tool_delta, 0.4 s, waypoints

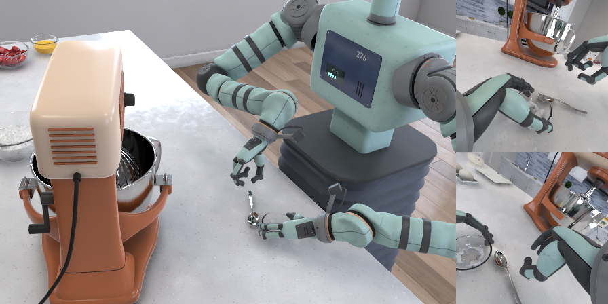R 98 699 907, 6 96 -26, -86 -8 -51, 10, tips 14 23 90, 14 56 92, 5 37 62. L 165 752 840, -41 50 76, 86 -6 51, 66, tips 13 3 104, 17 -75 105, 3 -75 106. Camera 782, 4 56 83, 100 -7 0

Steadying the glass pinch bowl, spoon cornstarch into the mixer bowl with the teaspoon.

R487478517501529540499t500500500i500500500m500500500 L500500500500500500486t500496501i500502500m500502500
